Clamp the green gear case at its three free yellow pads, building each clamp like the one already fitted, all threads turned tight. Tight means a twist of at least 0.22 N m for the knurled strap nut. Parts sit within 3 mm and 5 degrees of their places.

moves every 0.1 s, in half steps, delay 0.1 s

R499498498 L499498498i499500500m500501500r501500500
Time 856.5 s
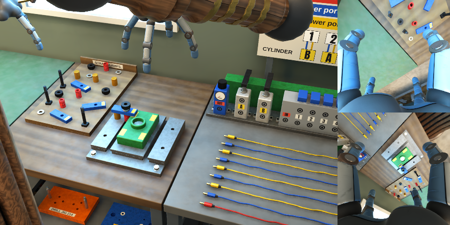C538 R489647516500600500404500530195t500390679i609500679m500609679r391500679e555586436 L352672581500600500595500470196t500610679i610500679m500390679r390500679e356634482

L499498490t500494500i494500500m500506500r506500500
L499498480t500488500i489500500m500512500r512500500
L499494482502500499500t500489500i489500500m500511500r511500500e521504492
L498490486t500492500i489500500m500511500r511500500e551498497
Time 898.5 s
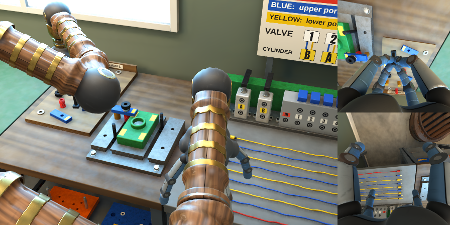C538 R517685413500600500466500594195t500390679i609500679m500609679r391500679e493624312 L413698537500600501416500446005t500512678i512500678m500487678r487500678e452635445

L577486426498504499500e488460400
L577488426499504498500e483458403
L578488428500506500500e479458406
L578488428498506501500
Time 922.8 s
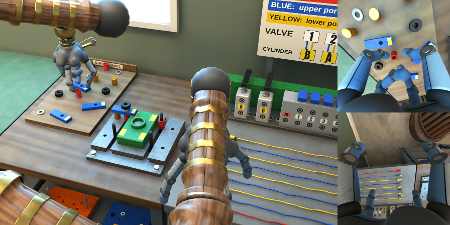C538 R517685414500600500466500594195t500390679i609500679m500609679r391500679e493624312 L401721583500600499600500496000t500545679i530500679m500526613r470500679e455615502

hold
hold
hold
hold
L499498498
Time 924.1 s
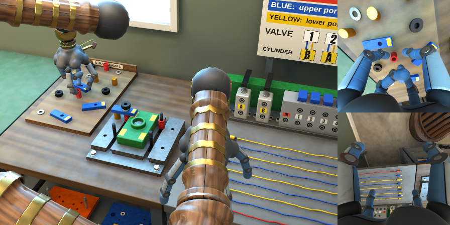C538 R517685413500600500466500594195t500390679i609500679m500609679r391500679e493624312 L402724583499600500600501496000t500545679i530500679m500526613r470500679e455616501

L499520498
L498512499
hold
hold
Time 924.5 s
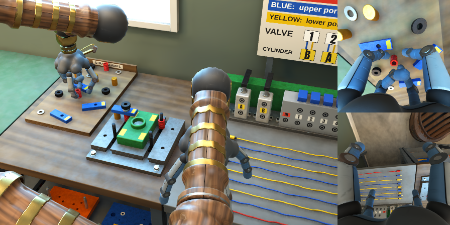C538 R517685413500600500466500594195t500390679i609500679m500609679r391500679e493624312 L402728583500600500600500496000t500545679i530500679m500526613r470500679e454619502

hold
Li493500500r507500500
hold
Li493500500r507500500
Li493500500r507500500
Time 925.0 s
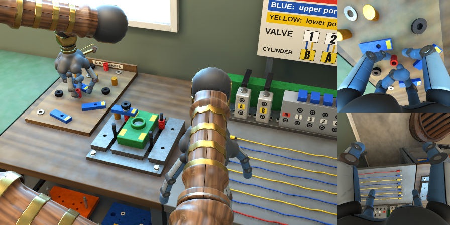C538 R517685413500600500466500594195t500390679i609500679m500609679r391500679e493624312 L402728583500600500600500496000t500545679i524500679m500526613r475500679e454619502

Li493500500r507500500
Li493500499r507500499
Li493499499r507500499
Li493499499r507500499
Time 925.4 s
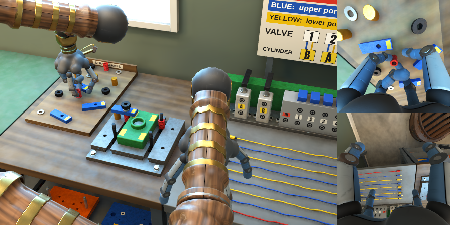C538 R517685413500600500466500594195t500390679i609500679m500609679r391500679e493624312 L402728583500600500600500496000t500545679i519500680m500526613r480500680e454619502

Lr507500499
Li493499499r507500499
Lr507500499
Li493500499r508500498
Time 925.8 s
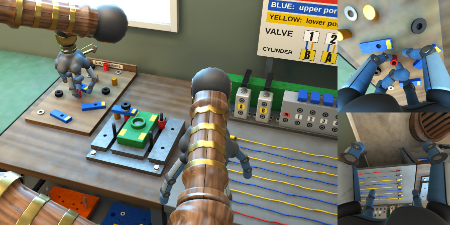C538 R517685413500600500466500594195t500390679i609500679m500609679r391500679e493624312 L402727583500600500600500496000t500545679i519499683m500526613r481500683e454619502

L499500498
L499488498
L501470496
L509442487e519462485
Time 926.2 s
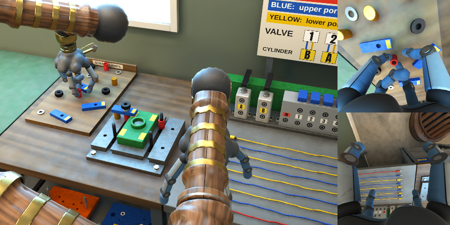C538 R517685414500600500466500594195t500390679i609500679m500609679r391500679e493624312 L402726583500600500600500496000t500545679i519499684m500526613r481500684e454619501

L520420474e529448468
L538424455500504500500e533452444
L554440438498506501500e533460423
L564460429499506502500e532462409
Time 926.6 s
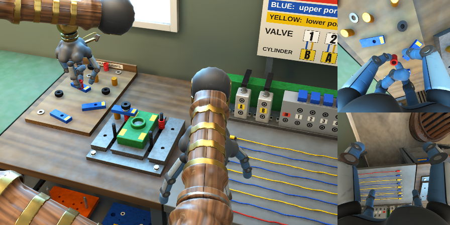C538 R517685414500600500466500594195t500390679i609500679m500609679r391500679e493624312 L409711576501600501600499494000t500545679i519499684m500526613r481500684e460609494

L569476424501508502500e526466402
L570484421500508500500
L570484421498508501500
L569486424498510501500
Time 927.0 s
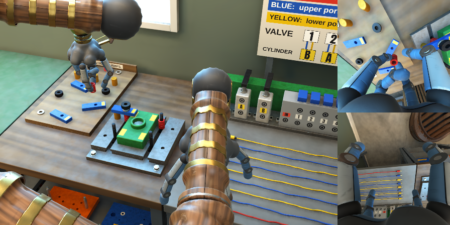C538 R517685413500600500466500594195t500390679i609500679m500609679r391500679e493624312 L424706559500600501599500489000t500545679i519499684m500526613r481500684e466602473

L569486424498510499500
L569484424498510499500e499468411
L569484424498510501500e495466412
L569484424500510500500e489470414
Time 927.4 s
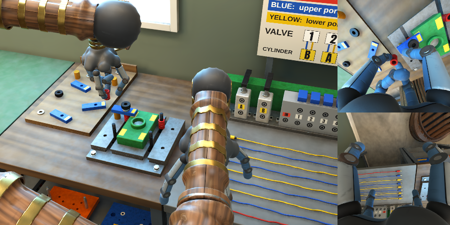C538 R517685413500600500466500594195t500390679i609500679m500609679r391500679e493624312 L440702543500600501598500481000t500545679i519499684m500526613r481500684e467596451

L569486424500510500500e486472415
L571484423498510499500
L569486424498508499500
L569486426500508500500
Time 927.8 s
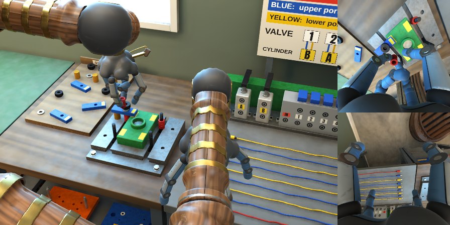C538 R517685413500600500466500594195t500390679i609500679m500609679r391500679e493624312 L456699526500600500597500474000t500545679i519499684m500526613r481500684e464589432

L567486426500508500500e477474438
L569490426498508499500
L568500428498506499500
L551522443500504500500
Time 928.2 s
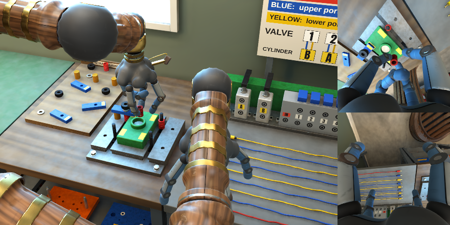C538 R517685413500600500466500594195t500390679i609500679m500609679r391500679e493624312 L472697509500600500595500469000t500545679i519499684m500526613r481500684e459584417

L535538460500504500500
L517538479
L505526495e501514504
L498512501e504502507
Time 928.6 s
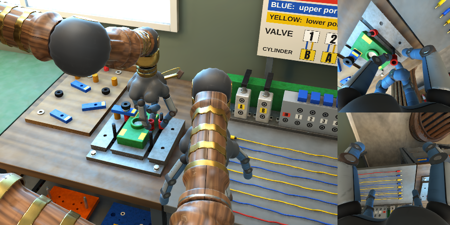C538 R517685413500600500466500594195t500390679i609500679m500609679r391500679e493624313 L479704501499600500594501466000t500545679i519499684m500526613r481500684e455587411

hold
hold
hold
L494502502
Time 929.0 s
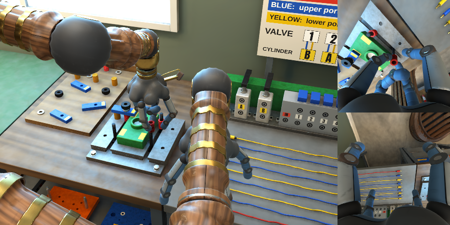C538 R517685413500600500466500594195t500390679i609500679m500609679r391500679e493624312 L479705501500600500594500467000t500545679i519499684m500526613r481500684e456587411

L493508504
L495512503
L497514503
L496522501
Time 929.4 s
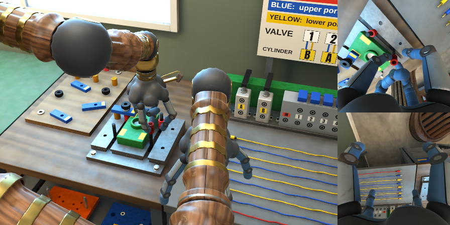C538 R517685413500600500466500594195t500390679i609500679m500609679r391500679e493624312 L479707501500600500594500466000t500545679i519499684m500526613r481500684e456589412

L496534501501500498500
L496542501
L496546501
L499540502
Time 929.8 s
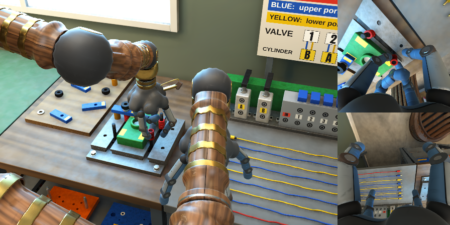C538 R517685413500600500466500594195t500390679i609500679m500609679r391500679e493624312 L478715501500600501594500466000t500545679i519499684m500526613r481500684e456594412

L499532502
L498522501
L496512501
L496504501e505500509
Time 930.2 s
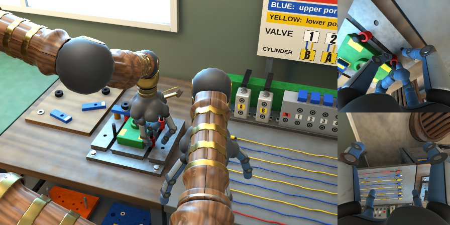C538 R517685413500600500466500594195t500390679i609500679m500609679r391500679e493624312 L479722501500600501594500466000t500545679i519499684m500526613r481500684e455599414

hold
hold
hold
hold
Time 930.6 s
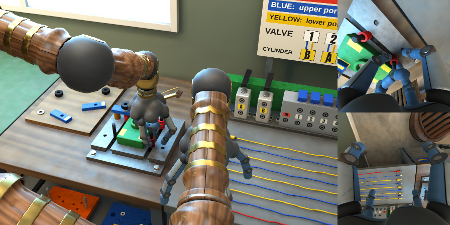C538 R517685413500600500466500594195t500390679i609500679m500609679r391500679e493624312 L479722502501600501594500466000t500545679i519499684m500526613r481500684e456599414

hold
L496498501
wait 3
Li507500501r493500501
Li507501501
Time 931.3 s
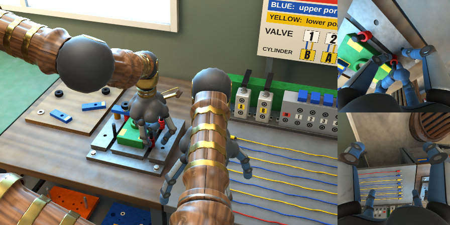C538 R517685413500600500466500594195t500390679i609500679m500609679r391500679e493624312 L479722502501600501594500466000t500545679i520499684m500526613r481500684e456599414

Li507501500r493500500
Li507501500r493500500
Li507500500r493500500
Li507500500r493500500
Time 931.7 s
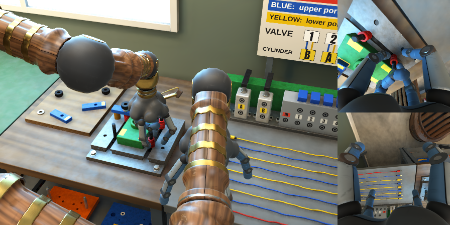C538 R517685413500600500466500594195t500390679i609500679m500609679r391500679e493624312 L479722502501600501594500466000t500545679i528500684m500526613r473500684e456599414

Li507500500r493500500
Li505500499r495500499
Li502500498r498500498
Li499500498r501500498
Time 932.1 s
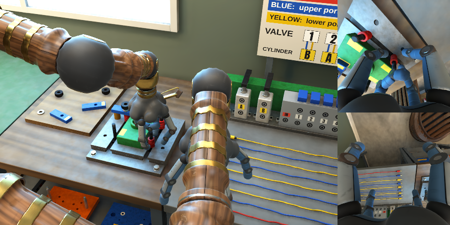C538 R517685413500600500466500594195t500390679i609500679m500609679r391500679e493624312 L479722502501600501594500466000t500545679i535500684m500526613r466500683e456599414

Li497500497r503500497
Li496500497r504500497
L496496501t500497500i495500497m500486533r504500498
L496484501t500491500m500446566
L497466503t500488500i498500499
L495440505t500488500
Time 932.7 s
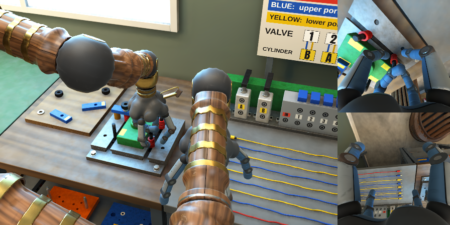C538 R517685413500600500466500594195t500390679i609500679m500609679r391500679e493624312 L478721502501600501594500467006t500541679i529500679m500516643r471500679e456598414

L484428517499502502500t500495498i491500496m500474519r509500496
L474424542498508501500t500489494i480500490m500499501r520500490e513462519
L460434567500512500500t500498501i502500501m500493503r498500501e521474542
L450466586500514500500r491500504e529496561
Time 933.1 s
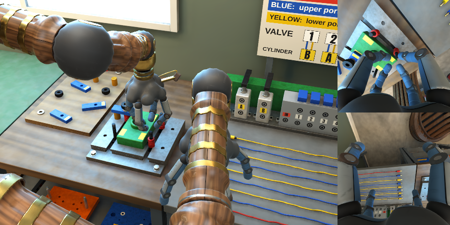C538 R517685413500600500466500594195t500390679i609500679m500609679r391500679e493624313 L476705505501600500593499464029t500528676i520500675m500480675r480500675e457589413

L446494593500516500500t500503503m500489504e530520575
L445508595500518500500e528530582
L445512595500518500500
L443514596501518502500
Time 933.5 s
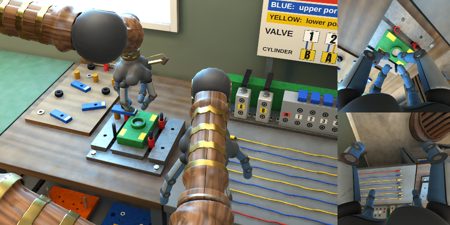C538 R517685413500600500466500594195t500390679i609500679m500609679r391500679e493624312 L465702525501600500588499453037t500529679i528500679m500472679r472500679e463591428

L443514596500520500500
L443514596500520500500e511536596
L443514596500520500500e507532597
L445512595500520500500e501536597
